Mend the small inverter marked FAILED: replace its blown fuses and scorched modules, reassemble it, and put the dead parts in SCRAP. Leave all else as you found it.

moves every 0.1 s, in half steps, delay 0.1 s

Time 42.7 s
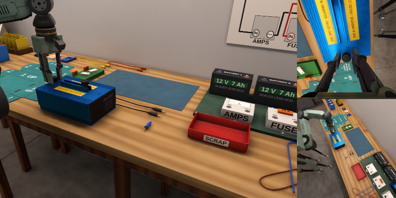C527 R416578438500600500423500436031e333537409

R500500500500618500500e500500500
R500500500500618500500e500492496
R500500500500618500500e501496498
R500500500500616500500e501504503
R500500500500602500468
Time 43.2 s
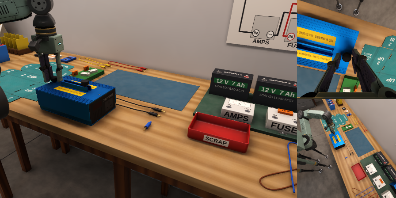C527 R416578438500600500409500542031e333537409

R500498500500518500500e500500500
R500500500500430500500
R500500500500388500500e502434462
R501500498500380500500
R501500498500380500500e504466482
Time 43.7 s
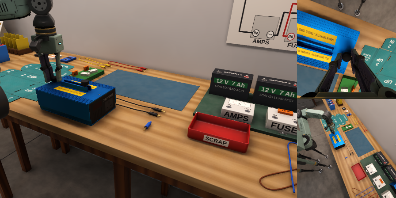C527 R416578438500600500400500491024e334528403

R501500498500384500500e502500501
R501500498498380499500e500506504
R501500498498382499500e500506504
R501500498498382499500e500500500
R501500498500382500500e500500500
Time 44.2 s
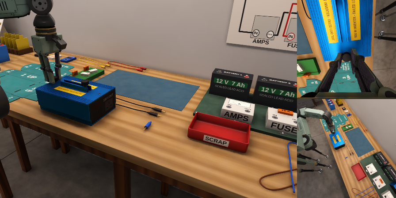C527 R416578438500600500454500411024e334528403

R501498498500380500500e498506503
R501498498500380500500e499504502
R501498498501382498500e499504502
R501498498501382498500e499498497
R501498498500380500500e501496498
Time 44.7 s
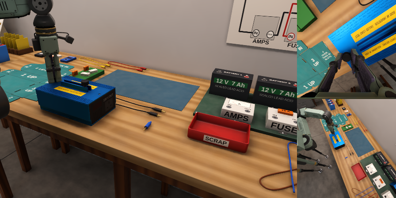C527 R416578438500600500560500420024e334528403

R503498499500380500500e500506504
R503498499500380500500e498504503
R503498499500382500500e499500502
R501498498500382500500e499498497
R501498498500382500500e500500500
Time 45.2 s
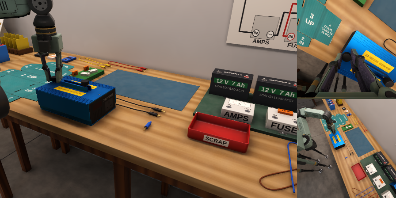C527 R416578438500600500595500530024e334528403

R501498498500380500500e500506504
R503498499500382500500e500498500
R501498498500382500500e501498498
R500498500500388500500e500506504
R500498500500430500500
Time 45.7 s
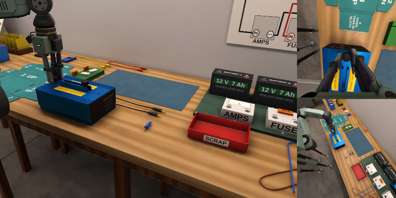C527 R416578438500600500516500599024e334528403

Re501502503
hold
R501498498500500500500
hold
hold
R500498500500550500510
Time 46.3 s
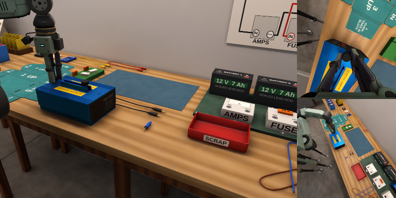C527 R416578438500600500505500600024e334529404

R500498500500600500508
R500500500500616500500e499542525
R500502500500618500500e501524514
R501500498500620500500e500512507
R500500500500620500500e500500500
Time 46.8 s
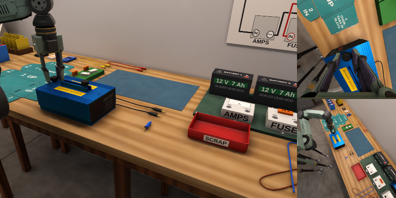C527 R416577438500600500589500546032e333537409

R500500500500618500500e500500500
R500500500500620500500e501496498
R500500500500618500500e500498500
R500500500500618500500e499496497
R500500500500618500500e500500500
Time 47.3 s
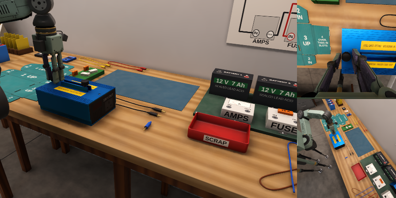C527 R416578438500600500580500440032e333537409

R500500500500618500500e500508504
R500500500500620500500e499504502
R500502500500618500500e499498497
R500500500500616500500e500492496
R500500500500620500500e500500500
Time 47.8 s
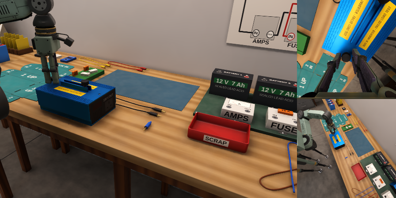C527 R416578438500600500480500402032e333537409

R500500500500616500500e500500500
R500500500500616500500e500500500
R500500500500618500500e501504503
R500500500500620500500e501504503
R500500500500620500500e500500500
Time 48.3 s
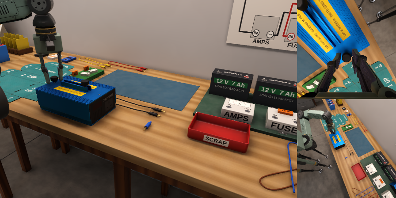C527 R416578438500600500403500475032e333538409

R500500500500620500500e500492496
R500500500500616500500e501504503
R499500502500604500468e502514508
R500500500500520500500e501484491
R500500500500432500500
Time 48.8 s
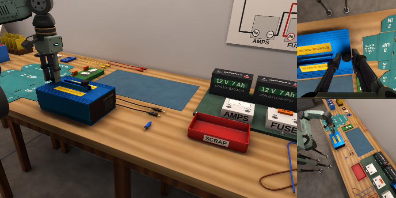C527 R416578438500600500415500552025e333537409

R500500500500390500500e504436463
R500500500500380500500e504456474
R501500498500380500500e502482489
R501500498500384500500e501496498
R501500498498382499500e501496498
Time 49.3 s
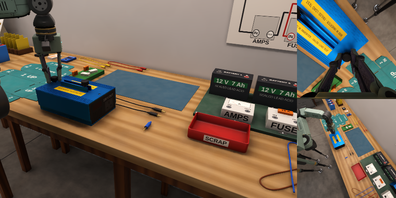C527 R416578438500600501414500450023e334528403

R501500498498380499500e500500500
R501500498500382500500e500508504
R501500498500382500500e500502500
R501500498500384500500e500498500
R501498498500378500500e499502502
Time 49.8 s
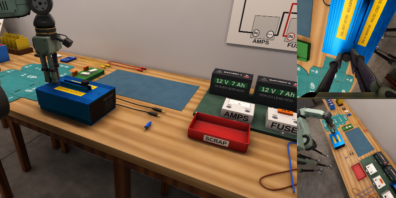C527 R416578438500600500509500400023e334527403

R501498498500382500500e499502502
R501498498501380498500e499506502
R501498498501380498500e499498497
R501498498500384500500e501496498
R501498498500382500500e501504503
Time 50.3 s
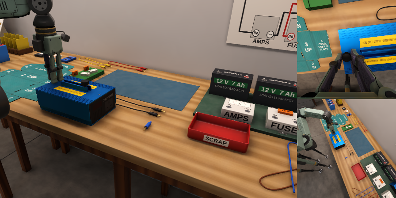C527 R416578438500600500594500465023e334527403

R501498498500384500500e499504502
R503498499500382500500e501500503
R503498499500380500500e500496500
R501498498500380500500e500498500
R501498498500382500500e498506503
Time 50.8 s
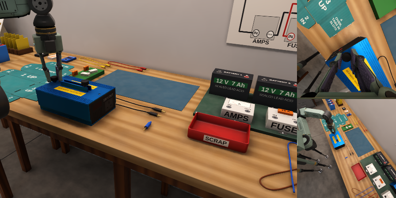C527 R416578438500600500573500568023e334528403

R501498498500380500500e499502502
R503498499500390500500e500494496
R501498498500430500500
R500498500500476500500
R500498500500496500500
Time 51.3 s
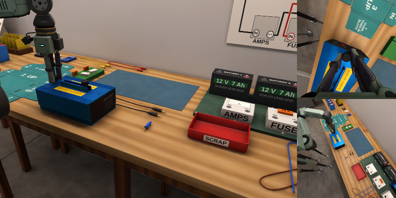C527 R416578438500600500505500600023e334527402

hold
R501498498500508500510
R501498498500550500508
R501498498500596500500e494558536
R500500500500614500500
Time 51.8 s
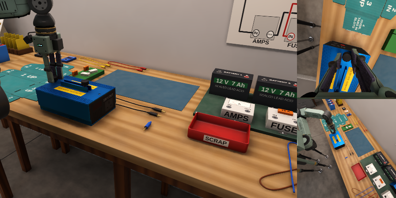C527 R416577438500600500541500591032e333533406

R501502503500616500500e499534521
R500502500500618500500e501504503
R500500500500620500500e500490496
R500500500500618500500e500498500
R500500500500618500500e500500500
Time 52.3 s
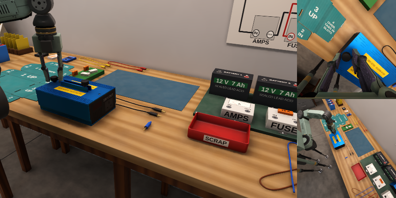C527 R416577438500600500600500503031e333537409

R500500500500620500500e498500499
R500500500500620500500e499504502
R500500500500616500500e500508504
R500500500500618500500e500500500
R500500500500620500500e500488493
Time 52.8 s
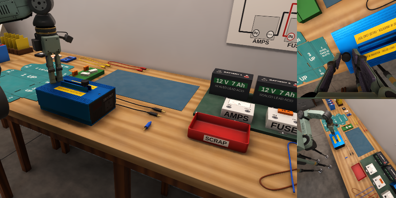C527 R416578438500600500547500412031e334537409

R500500500500620500500e499498497
R500500500500618500500e500508504
R500500500500618500500e500500500
R500500500500618500500e498500499
R500500500500616500500e500500500
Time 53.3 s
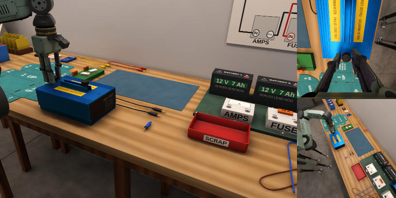C527 R416578438500600500440500420031e333537409

R500500500500620500500e500500500
R500500500500618500500e499496497
R500498500500620500500e501498498
R500498500500618500500e501506503
R500500500500620500500e501504503
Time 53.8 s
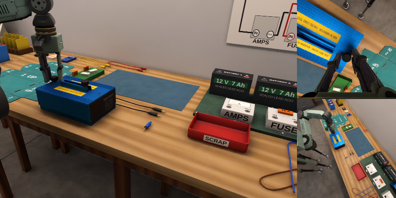C527 R416577438500600500402500520031e333538409

R500500500500600500468e500510507
R500500500500518500500
R500502500500430500500e501458475
R500500500500390500500
R500500500500384500500e503452472
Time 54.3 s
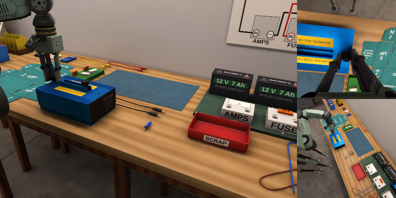C527 R416577438500600500401500515024e333531405

R501500498500380500500e502480489
R501500498500382500500e502492497
R501500498498384499500e501498498
R501500498498382499500e500506504
R501500498498380499500e501504503
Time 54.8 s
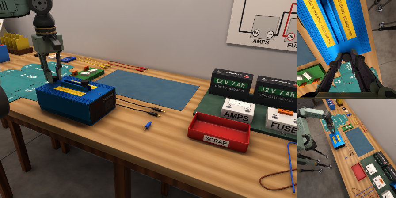C527 R416577438500600500444500417023e334528404

R501498498500380500500e500500500
R501498498500382500500e501498498
R501498498500380500500e499502502
R501498498500380500500e497508505
R501498498501382498500e498500499
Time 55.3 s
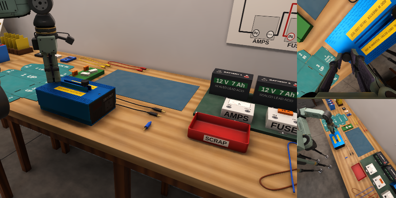C527 R416577438499600500551500414023e334529404

R501498498501380498500e500496496
R501498498500380500500e500500500
R501498498500380500500e501504503
R501498498500382500500e500506504
R503498499500384500500e501494498
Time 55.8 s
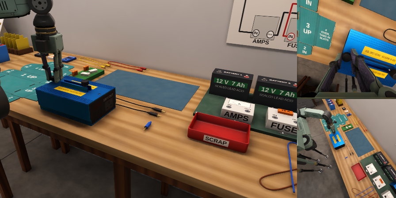C527 R416577438500600500600500498023e334528403

R503498499500384500500e499494497
R501498498501380498500e498502499
R501498498500380500500e499504502
R501498498500380500500e500506504
R503498499500390500500e499502502
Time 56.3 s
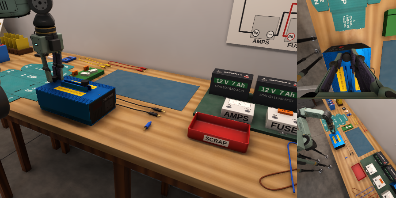C527 R416577438500600500535500594023e334528404

R500498500500432500500
hold
R500498500500496500500
hold
hold
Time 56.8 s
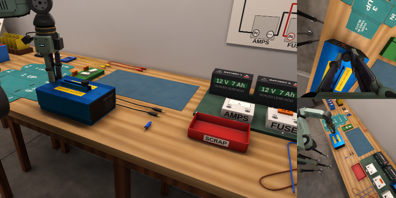C527 R416577438500600500505500600023e334527403

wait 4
R500496500
hold
hold
R500496500500550500510
R500496500500600500508e496560537
R500498500500616500500e498554534
R500502500500618500500e500530519
R501500498500618500500e501504503
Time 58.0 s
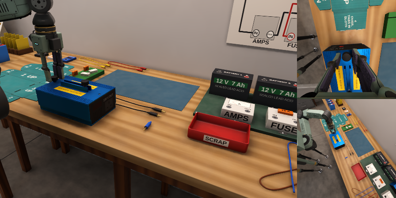C527 R416577438500600500568500573032e333537409

R500500500500620500500e500492496
R500500500500618500500e499496497
R500500500500620500500e501504503
R500500500500620500500e499504502
R500500500500620500500e500500500
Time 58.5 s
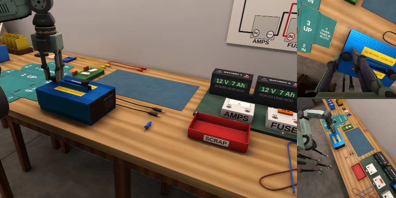C527 R416577438500600500596500470032e333537409

R500500500500620500500e499496497
R500500500500618500500e500500500
R500500500500618500500e498500499
R500500500500620500500e498500499
R500500500500620500500e501504503
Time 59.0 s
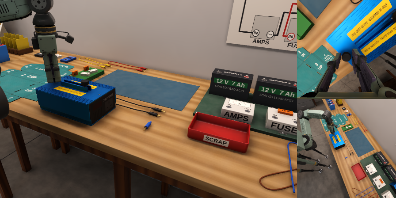C527 R416577438500600500514500401032e333537409

R500500500500618500500e499504502
R500500500500620500500e499496497
R500500500500618500500e500492496
R500500500500622500500e499504502
R500500500500620500500e501504503
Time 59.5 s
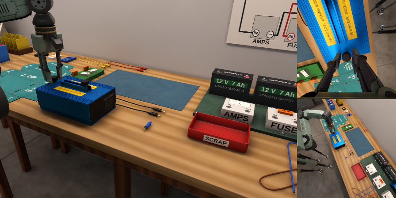C527 R416577438500600500417500444032e333537409

R500500500500620500500e500500500
R500500500500618500500e500492496
R500500500500618500500e501504503
R500500500500604500468e500500500
R500500500500522500500e501466479
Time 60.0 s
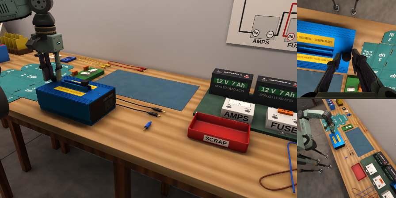C527 R416577438500600500413500550032e333537409

R500500500500428500500
R500498500500388500500e502456473
R500498500500382500500e502476485
R500498500500380500500e501490494
R500498500500380500500e500500500
